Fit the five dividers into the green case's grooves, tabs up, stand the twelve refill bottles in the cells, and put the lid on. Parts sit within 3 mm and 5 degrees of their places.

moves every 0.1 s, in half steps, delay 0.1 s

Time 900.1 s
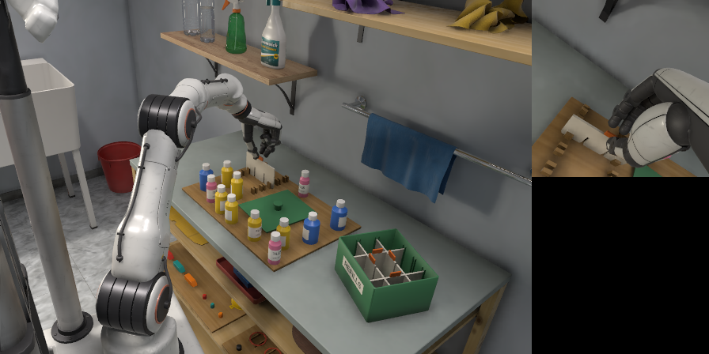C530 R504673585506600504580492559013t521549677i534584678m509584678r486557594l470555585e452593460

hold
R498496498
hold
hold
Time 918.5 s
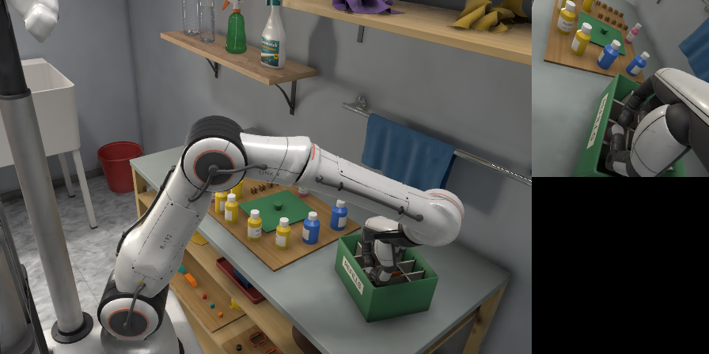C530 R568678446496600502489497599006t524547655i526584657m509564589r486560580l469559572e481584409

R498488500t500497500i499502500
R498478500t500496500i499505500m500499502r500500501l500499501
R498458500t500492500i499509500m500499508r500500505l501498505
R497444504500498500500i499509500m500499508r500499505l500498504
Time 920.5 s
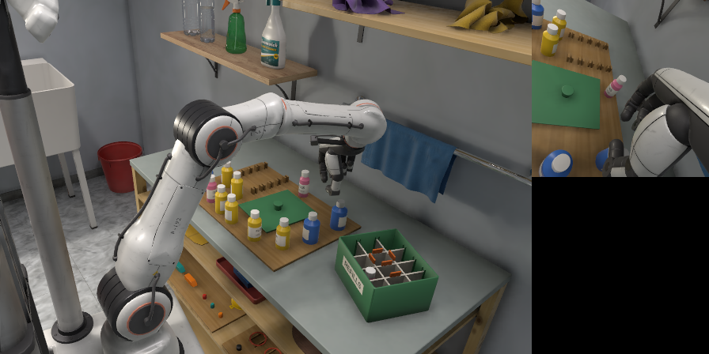C530 R549665525498600499488501599020t524538655i524596656m509562605r486557594l469555584e476587434

R475500602
R475500600
R475504602
R475510598503502496500
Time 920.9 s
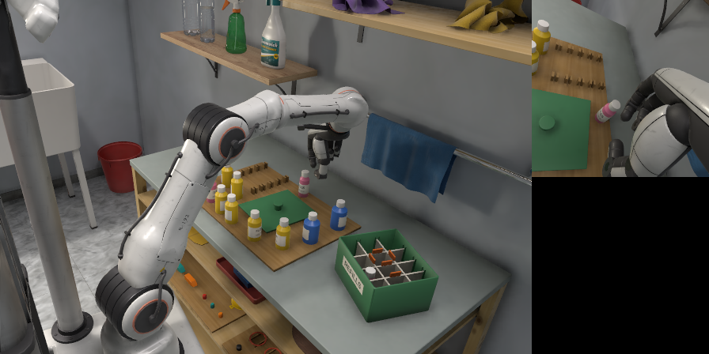C530 R544665547499600499488501599020t524538655i524596656m509562605r486557594l469555584e479593445

R482514576
R487512553
R495506526
hold
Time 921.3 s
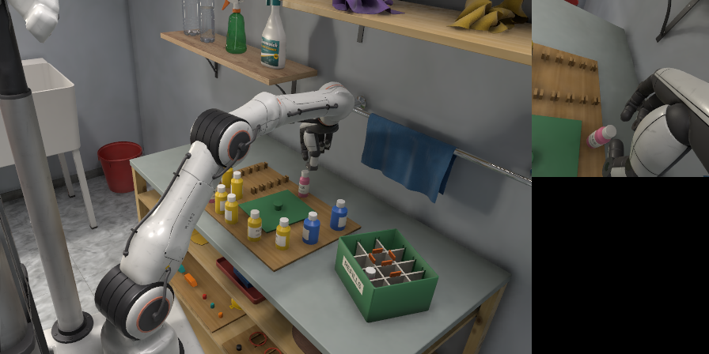C530 R541668560500600498489502599020t524538655i524596656m509562605r486557594l469555584e480597451

hold
R503498496502500500500
hold
hold
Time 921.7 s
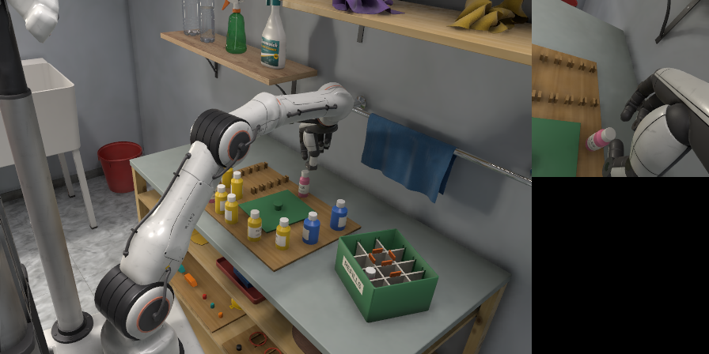C530 R541668560500600499488501599020t524538655i524596656m509562605r486557594l469555584e480597452

hold
hold
R501498496
hold
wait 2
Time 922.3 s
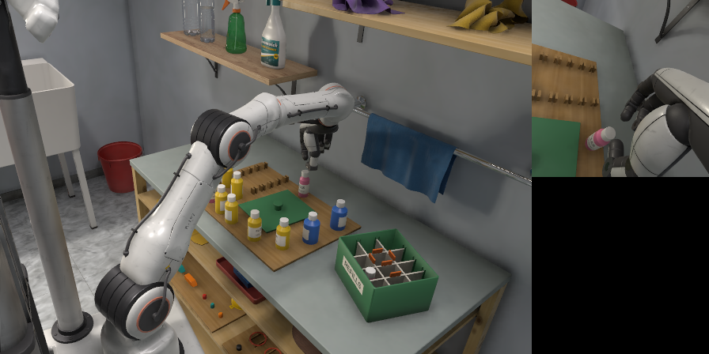C530 R541668560500600500489500599020t524538655i524596656m509562605r486557594l469555584e480597452

R497516504t500505500i501495500
R498536512
R499544510
R500532502t500502500i500496500
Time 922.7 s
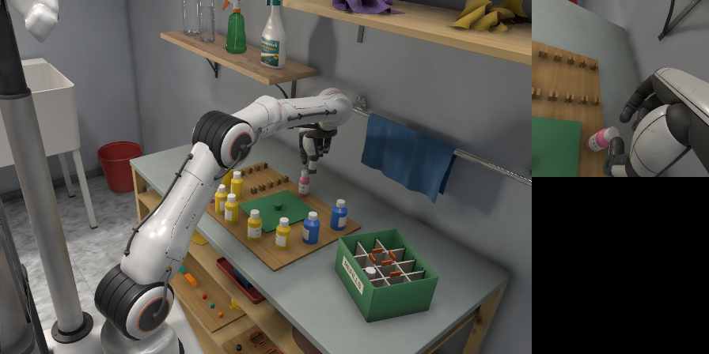C530 R541674562500600499488501599013t525542655i525592656m509562605r486557594l469555584e481599453

R498516498
Rt500501500
Rt500499499
Rt500504498i501494498m500500497r500500497l501501498
Rt499503500i500497500m499500500r499500500l501500500
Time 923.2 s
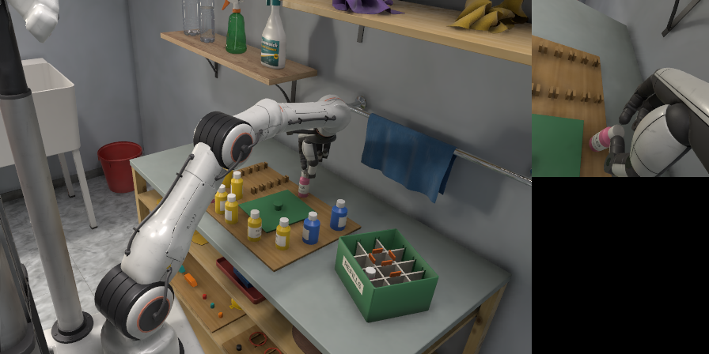C530 R541677562500600499488501599011t525543654i525589656m509562605r486557594l469555584e481599454

Rt500504501i501496501m500500501
Rt500503501i500497501r500500501
Rt500503500i500495500
Rt500502498i500497498
Rt501508496i502492496m500500496r500500497l500501497
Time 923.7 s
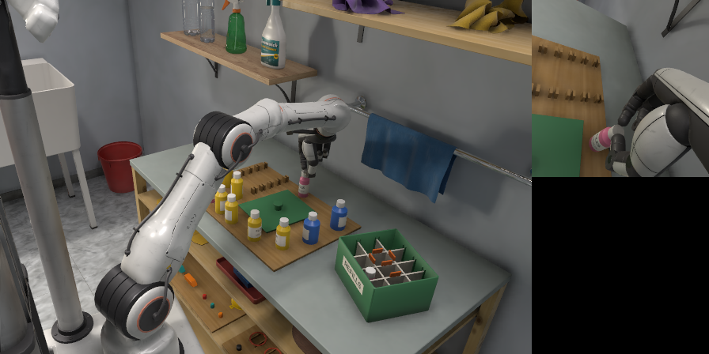C530 R541677562500600500488500599005t524547655i525584657m509561605r486557594l470555584e481599454

Rt502514493i503487493m500499495r500500496l501500496
Rt502516492i503485492r500500496l501501496
Rt502517492i502484492m500500495r500500496l501501496
R498494498m500500495r500500496
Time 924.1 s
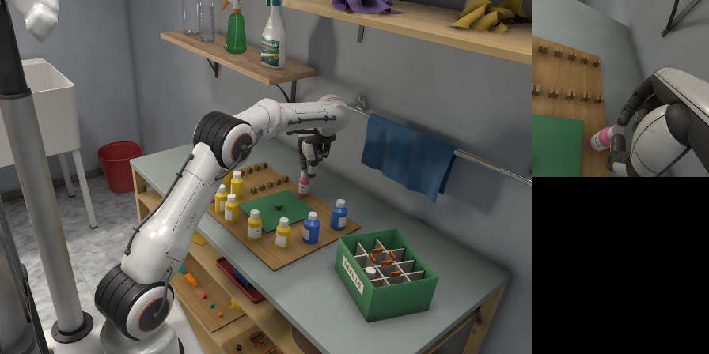C530 R541677562500600500488500599004t524547655i526584657m509561601r486557590l470556581e481599454

R501486494i503484492r500501496l500501497
R506466483m500500496r500501496l500501497
R517448466m500500496r500501496l500501497
R526438443
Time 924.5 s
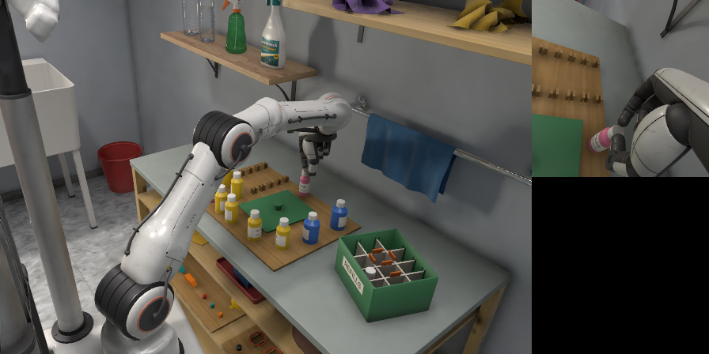C530 R542673560500600500488500599004t524547655i526584657m509561595r486558585l470558576e481597451

R534436428m500501497r499501496l500501497
R539434418
R539434416
R539440416m500502498r500502499l500501499
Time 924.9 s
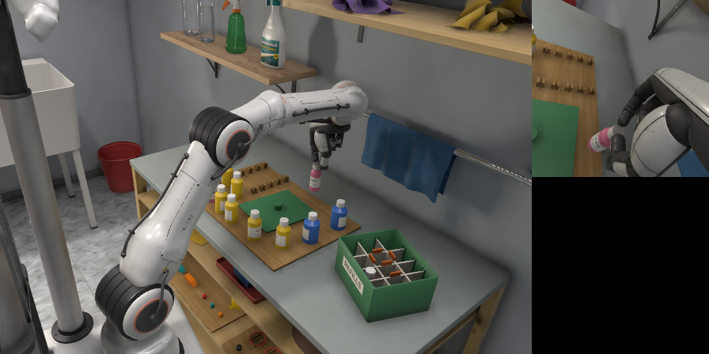C530 R549659544501600500489500599005t524547655i526584657m509562591r486559580l469559573e480592442

R541446415
R542460409
R545470403
R545484401
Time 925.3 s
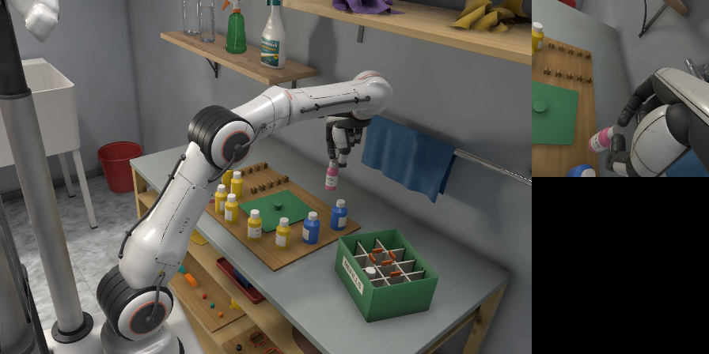C530 R558649526501600501489499599006t524547655i526584657m509564589r486560580l469560572e481590434

R547492401
R547498401
R547500401
R547500401
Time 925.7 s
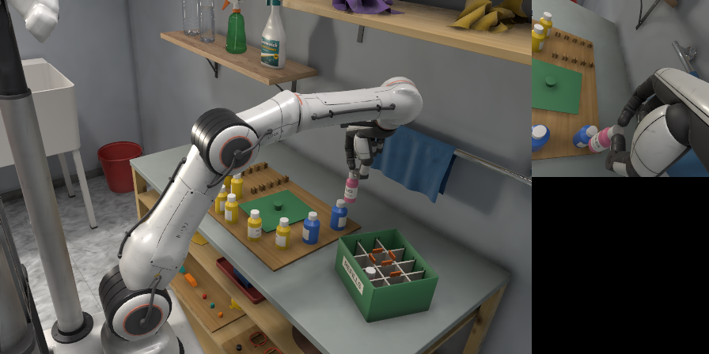C530 R567648507501600501489499599006t524547655i526584657m509564589r486560580l469560572e483589429

R547500401
R548498399
R548498399
R547500401
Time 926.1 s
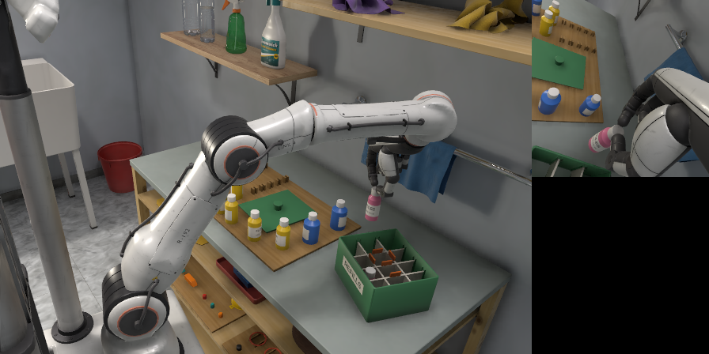C530 R578648486500600501489500599006t524547655i526584657m509564589r486560580l469560572e488590423

R547502401
R545504401
R545508405
R536510422
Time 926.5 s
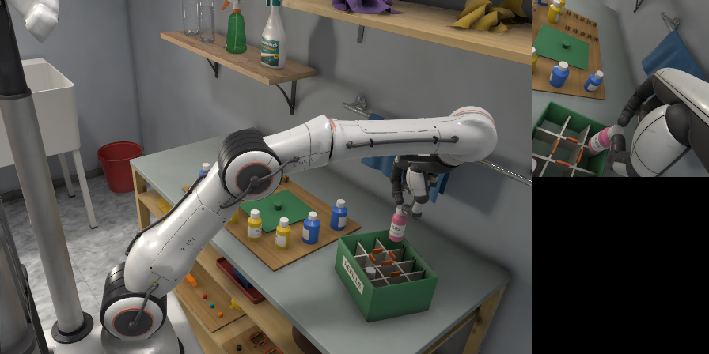C530 R589648462500600501489499599006t524547655i526584657m509564589r486560580l469560572e498596415

R523508449
R511504475
R503502490
hold
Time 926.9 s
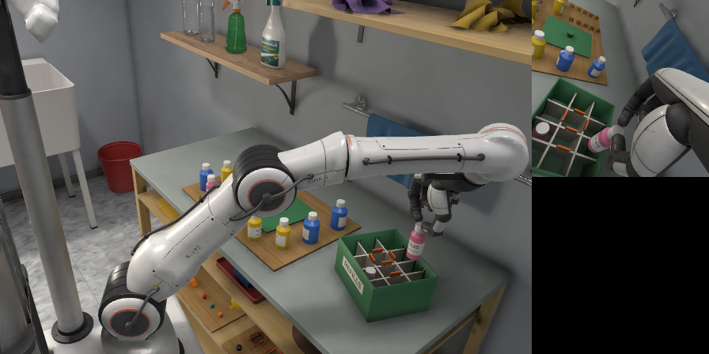C530 R594650453500600500489500599006t524547655i526584657m509564589r486560580l469560572e501599413

hold
hold
hold
R498498502
hold
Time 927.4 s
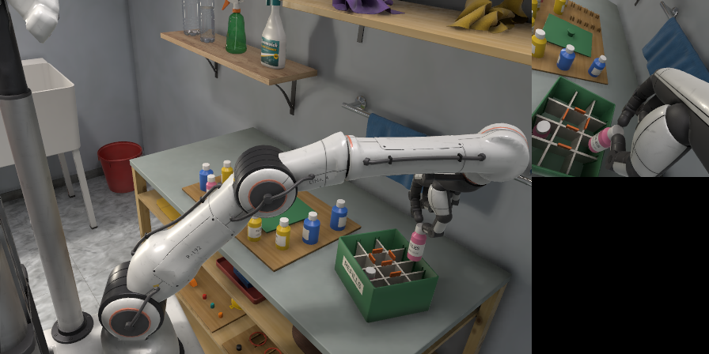C530 R594650453500600500489500599006t524547655i526584657m509564589r486560580l469560572e501599413

R496498501
hold
hold
hold
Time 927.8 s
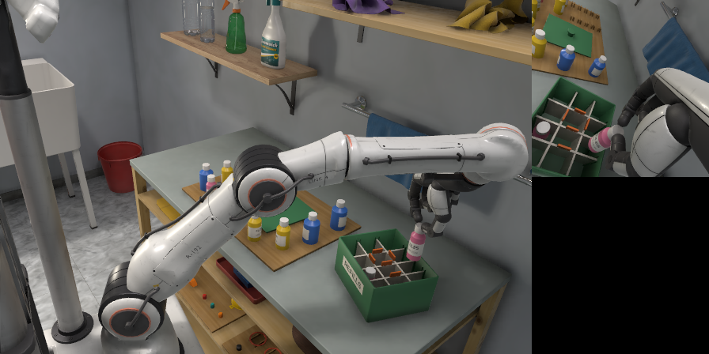C530 R594650453500600500489500599006t524547655i526584657m509564589r486560580l469560572e501598413

R498514502
R500532502
R500544502
R498548500
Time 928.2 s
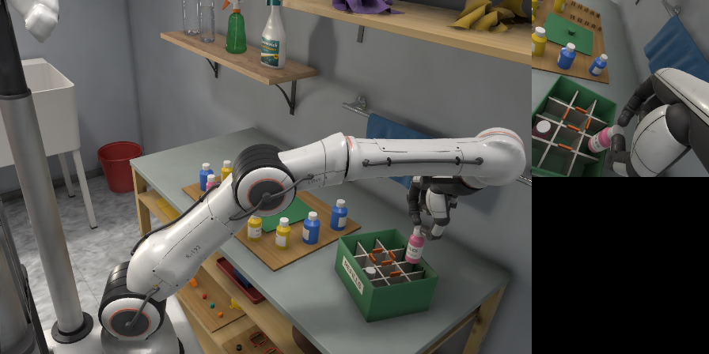C530 R594655454500600500489500599006t524547655i526584657m509564589r486560580l469560572e501598413

R498558500
R498568498502500498500
R498570498
R498564498
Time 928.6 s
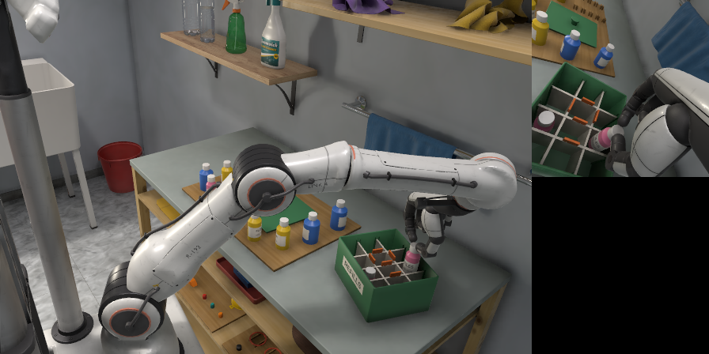C530 R594667454500600500488500599006t524547655i526584657m509564589r486560580l469560572e501598413

R498546498
R498528500
R498510500
hold
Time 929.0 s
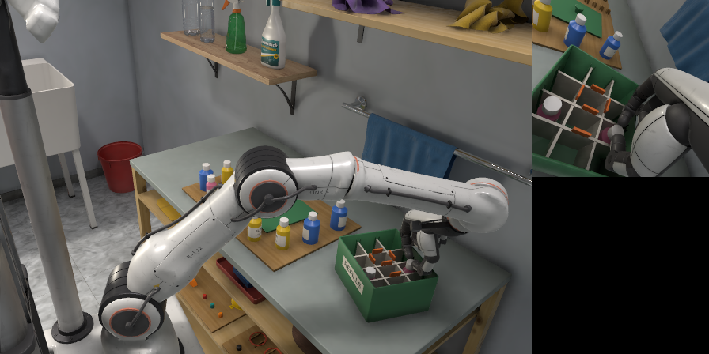C530 R594678453500600500489500599006t524547655i526584657m509564589r486560580l469560572e501599413

R498500500
hold
Rt501513494i502488494
Rt501505498i501496498
Rt500499500i500501500
Rt500498500
R498498500t500497500i500502500
R498490500t500497500i499503500
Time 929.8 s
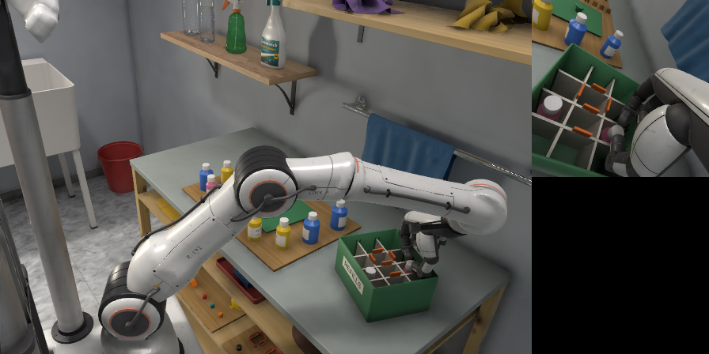C530 R594678453500600500488500599008t524545655i526585657m509564589r486560580l469560572e501599413

R498476500t500495500i499507500m500499502r500499502l500499502
R498456500502500500500t500492500i499510500m500499508r500496504l500500504
R494442501t500495500m500497510r500498508l500498505
R472446512m500498510r500499506l501497507
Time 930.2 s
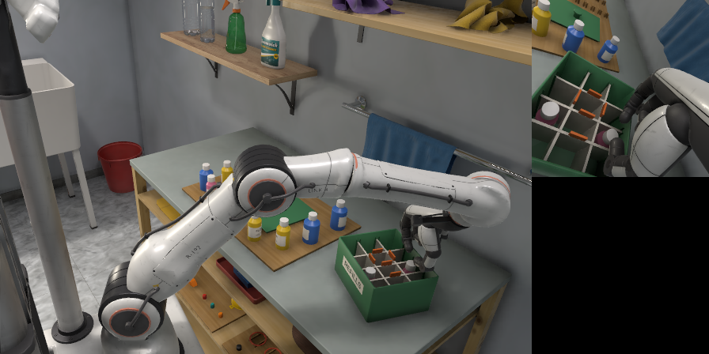C530 R594672454500600501489499599018t524539655i525593657m509562594r486558583l468559575e501598413

R444460527m500500508r500500504l501498505
R420478540r500500503l500500504
R407490546m499501503r500500503l501500502
R403496550r500500503l501500502
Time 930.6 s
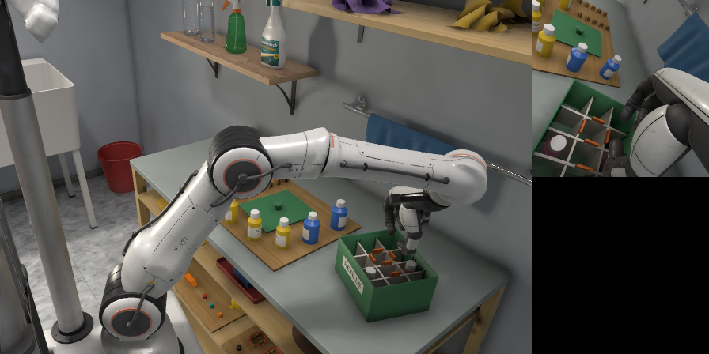C530 R581665460500600501489499599020t524538655i524596657m509562604r486557589l469557581e490590414

R403498548498500502500m500500501r500500503
R405498548r500500503l500499502
R405498548
R403498548
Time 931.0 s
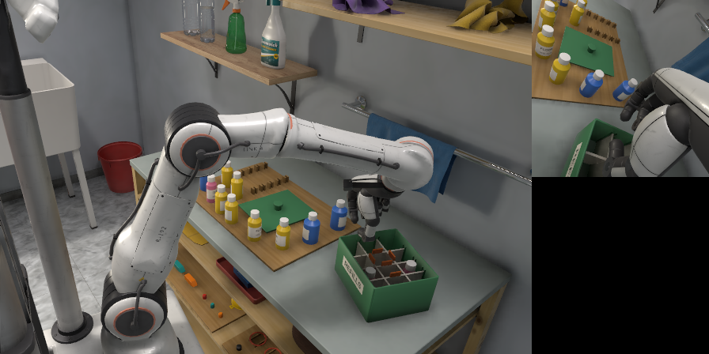C530 R560665471500600500489500599020t524538655i524596657m509562605r486557593l469556584e473581415

R403498548l501500501
R401498550
R403498548
R405504546
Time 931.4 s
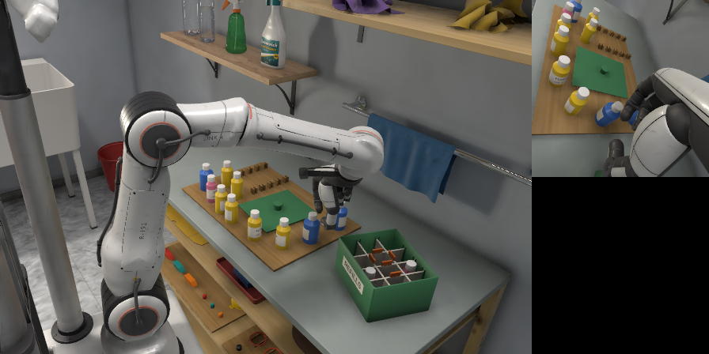C530 R539665482500600500489501599020t524538655i524596657m509562605r486557594l470556585e457577414

R409510545
R427512537
R450510524
R474506511
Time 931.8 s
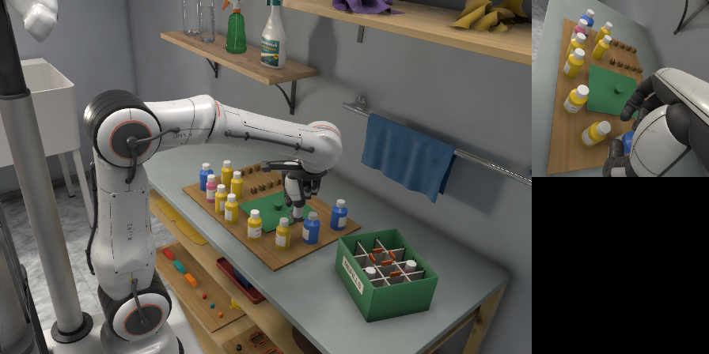C530 R522668491500600499489501599020t524538655i524596657m509562605r486557594l470556585e445575410

hold
hold
R502498498500500500500
hold
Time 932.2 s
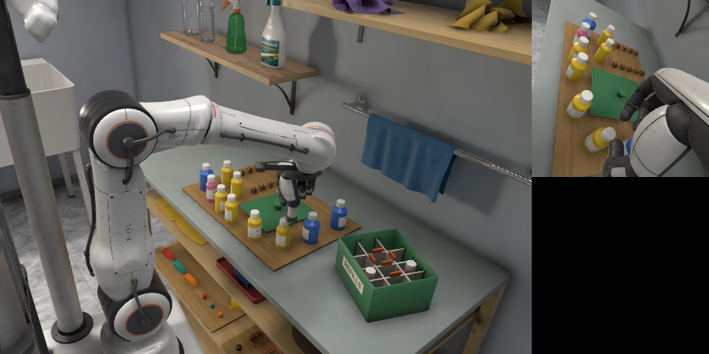C530 R520668492500600500489500599020t524538655i524596657m509562605r486557594l470556585e444575409

hold
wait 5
R499518506t500505500i500494500
R498538512
R499544510i500494500
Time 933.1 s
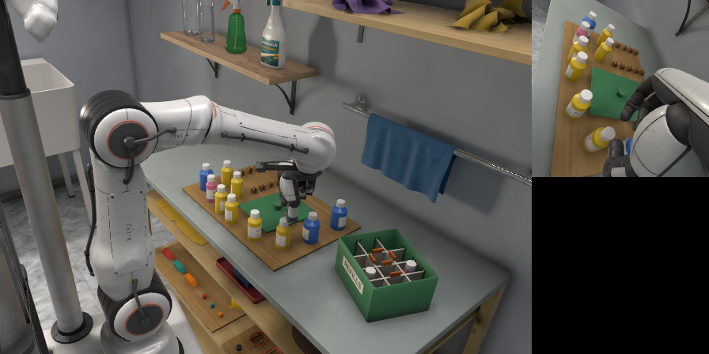C530 R520669492500600500489500599018t524539655i524595657m509562605r486557594l470556585e444575410

R497534504t500502500
R498518500
Rt500502500
R500498498t500500499i500497499l500500499
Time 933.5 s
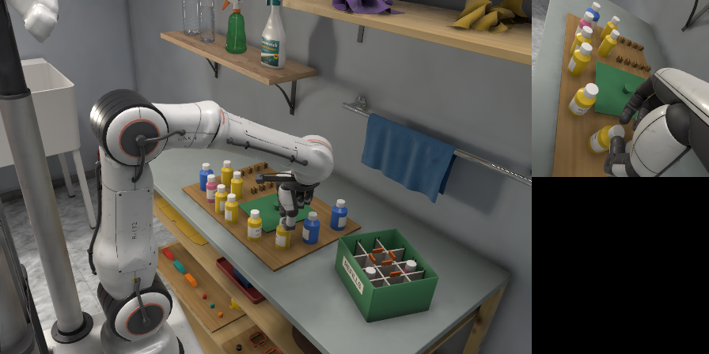C530 R520677494500600499488501599011t524543655i525589657m509562605r486557594l470556585e447575411

Rt500503498i501494497m500500497r500500497l500500497
Rt500503500i500497500m500500501r499500500l500499500
Rt500504501i501496501r500500501l500500501
Rt500503501i500497501
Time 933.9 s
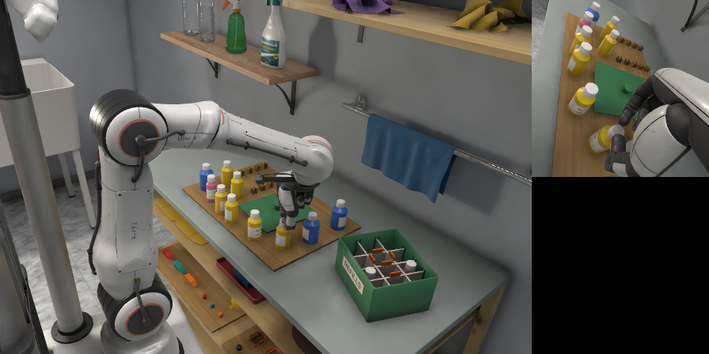C530 R520677494500600500488500599006t524546654i525585656m509561604r486557592l470555584e447575411

Rt500499500i500498500r500500501
Rt501505497i501495497m500500498r500500498l501500499
Rt501508496i501492496m500500495r500500496l501500496
Ri501493496r500500496
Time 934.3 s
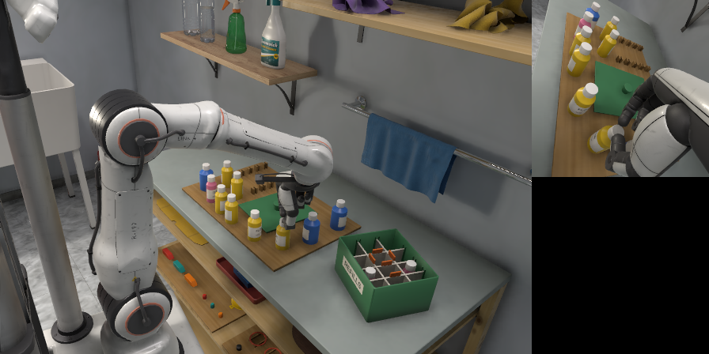C530 R520677494500600500488500599005t525546655i526584657m509562605r486557593l470556584e447575411

Rt501510496i502492496m500500495r500500496l500500496
Ri502491496m500500495r500500496l500501496
R500494498t501508497i501493497r500500496
R501486496m500500496r500501496l501501497
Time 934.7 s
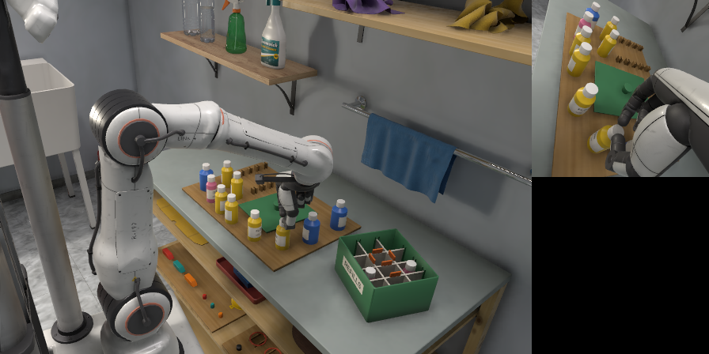C530 R520677494500600500488500599005t525547655i526584657m509562598r486557587l470556579e447575411

R511468489m500500496r500501496l501501497
R523448481m500500496r500501496l501501497
R539434467t501510496i502491496m500500496r499501496l500501497
R554426457t501512495i502489495m500501497
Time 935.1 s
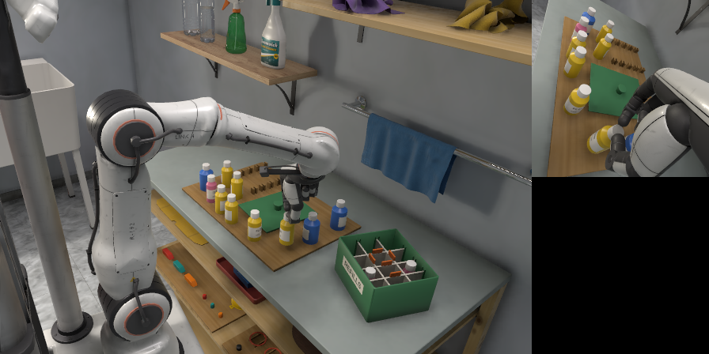C530 R523669491501600500488500599005t525547655i525584657m509562593r487558583l470558575e446575410

R561426450t501513494i502488494m500501497r499502498l499501498
R561432450t502515493i503486493m500502498
R566440446r500502499l500501499
R572452441t502517492i503484492r500502499
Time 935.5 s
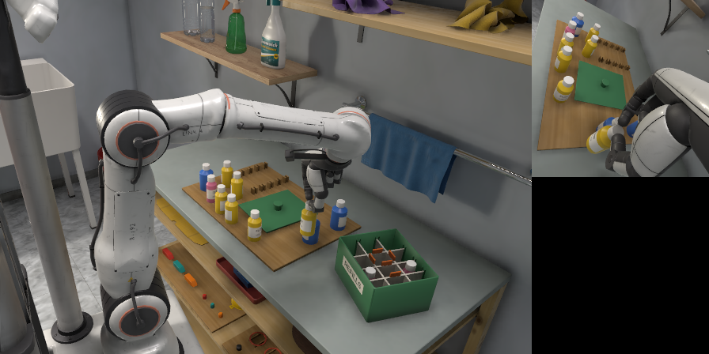C530 R538652479501600501489499599005t524547655i526584657m509564589r486560580l469559573e451576411

R579470436
R582484432t502518492i502483491
R582498432
R577506433
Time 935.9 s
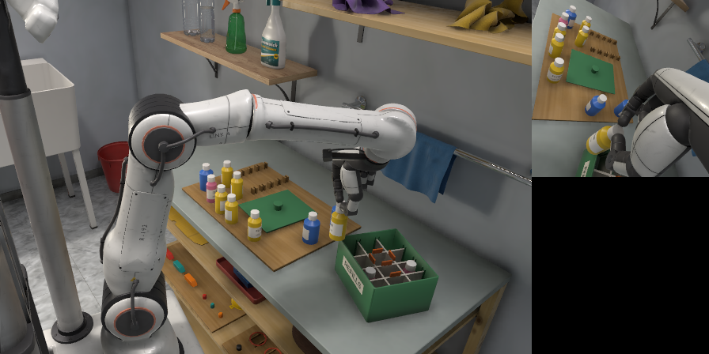C530 R555648465500600501489499599005t524547655i525584658m509564589r486561580l469559572e463578412

R564510446
R541510463
R521506481
hold
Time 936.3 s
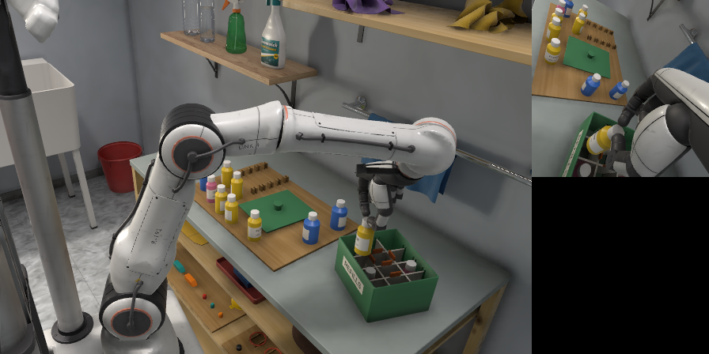C530 R565650457499600500489500599005t524547655i525584658m509564589r486561580l469559572e471580412

hold
hold
hold
R500514502
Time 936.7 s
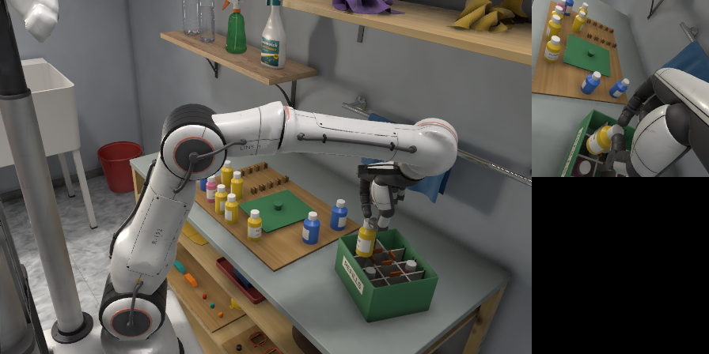C530 R565650457500600500489500599005t524547655i525584658m509564589r486561580l469559572e472581412

R501530504
R499542504
R496548499
R496560497502500500500
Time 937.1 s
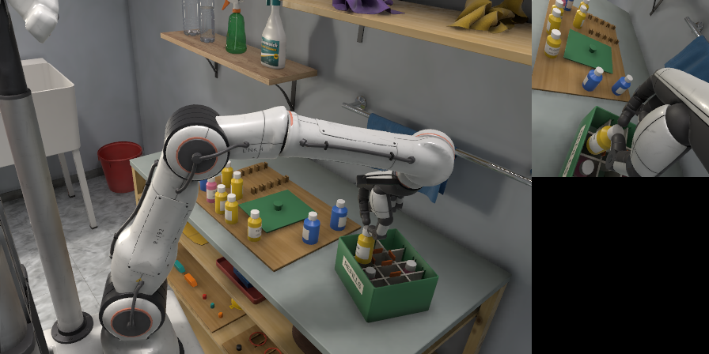C530 R565659457500600499489501599005t524547655i525584658m509564589r486561580l469559572e473581412

R499568496504500499500
R499570494504500499500
R497562496504500499500
R497546496
